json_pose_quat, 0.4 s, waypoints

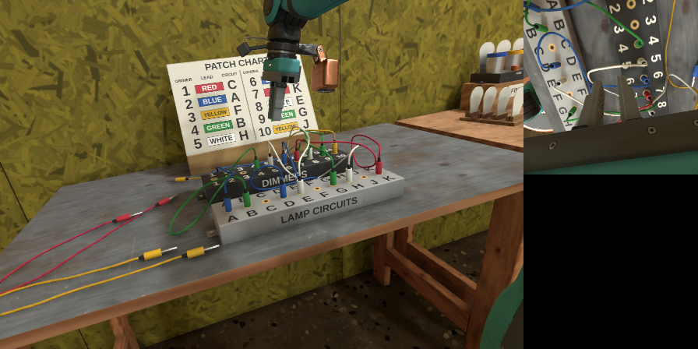R 565 -15 195, 6 21 -98, 97 -26 1, 18. Camera 4 355 312, 81 -46 -36, -53 -84 -11
{"arm": {"position": [0.565, -0.015, 0.195], "rotation": [0.064, -0.789, -0.605, -0.090], "gripper": 0.018}}

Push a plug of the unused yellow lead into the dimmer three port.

{"arm": {"position": [0.535, 0.153, 0.193], "rotation": [0.004, -0.791, -0.611, -0.011]}}
